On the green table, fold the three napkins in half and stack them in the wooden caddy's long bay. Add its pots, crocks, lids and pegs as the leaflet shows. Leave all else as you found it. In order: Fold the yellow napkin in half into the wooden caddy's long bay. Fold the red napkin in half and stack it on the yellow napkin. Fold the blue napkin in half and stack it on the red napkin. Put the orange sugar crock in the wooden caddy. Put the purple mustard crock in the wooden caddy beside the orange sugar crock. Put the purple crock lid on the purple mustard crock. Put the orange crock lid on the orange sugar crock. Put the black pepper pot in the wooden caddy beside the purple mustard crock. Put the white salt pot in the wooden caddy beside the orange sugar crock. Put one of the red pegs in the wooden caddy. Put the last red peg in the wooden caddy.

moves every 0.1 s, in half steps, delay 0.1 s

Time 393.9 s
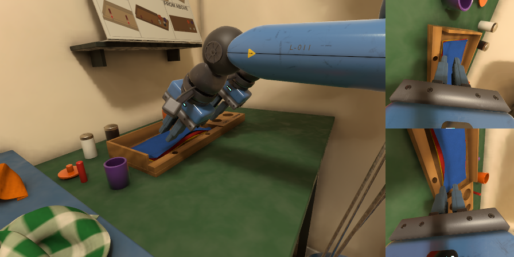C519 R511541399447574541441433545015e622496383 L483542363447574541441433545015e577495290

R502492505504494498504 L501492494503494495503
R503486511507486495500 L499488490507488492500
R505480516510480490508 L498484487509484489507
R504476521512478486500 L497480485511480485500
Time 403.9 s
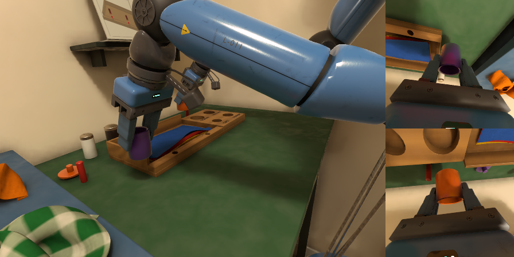C519 R489539447447580527454500411052e594501400 L473537345466590525440500420045e562511300

R543508476 L547494527501510498500
R538510478 L544496527500510500500
R529512482 L538498526500508500500
R521514487 L533500523500506500500
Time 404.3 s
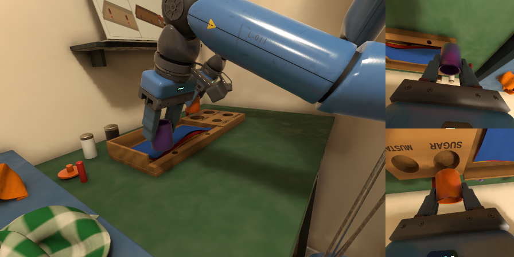C519 R498541442447580527454500411052e602505396 L483536351468590528435500424045e567511298

R513516489 L523498520500504500500
R508516493 L516498516
R504512498 L512500511501502498500
R501506498 L508500507
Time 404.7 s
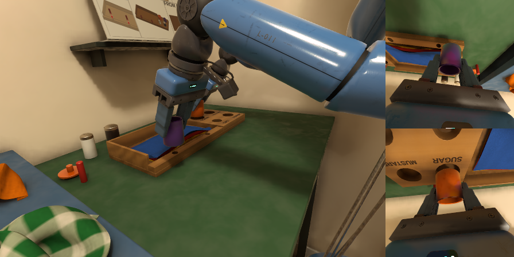C519 R500544441447580527454500411052e605506395 L487536354468591528434500425045e568511297

R501502498 L503500502500502500500
hold
hold
R500500500 L500498500
R500502500
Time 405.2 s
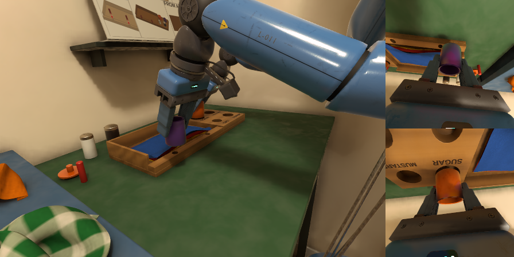C519 R500545440447580527454500411052e605506395 L487536355469591529433500426045e568511297

R500506500
R500508500
R500508500
R500508500
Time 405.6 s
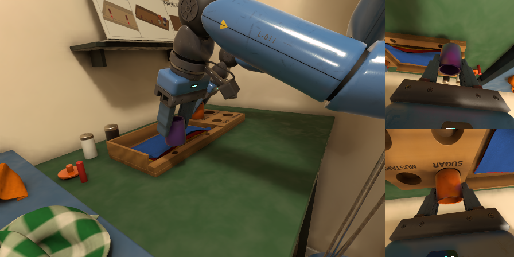C519 R500547441447580527454500411052e605506395 L487536355469591529433500426045e568511297

R500510500
R500510500
R500508500
R501508498
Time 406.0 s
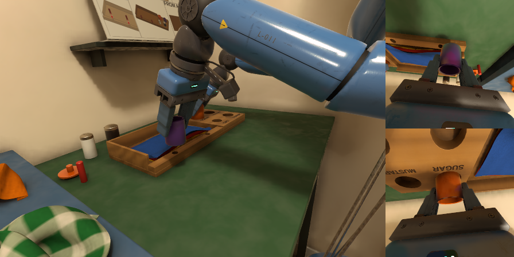C519 R500549441447580527454500411052e605506395 L487536355469591529433500426045e568511297

R501510498
R500508500
R500506500
hold
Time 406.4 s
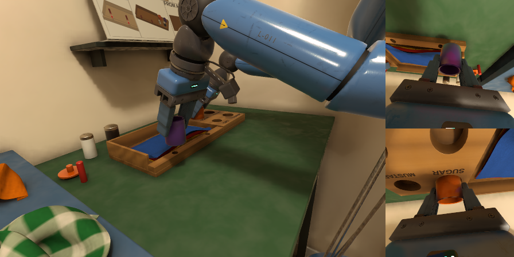C519 R500551440447580527454500411052e605506395 L487536355469591529433500426045e568511297

R500508500
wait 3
R500510500
R500512500
R499514502
R499518502
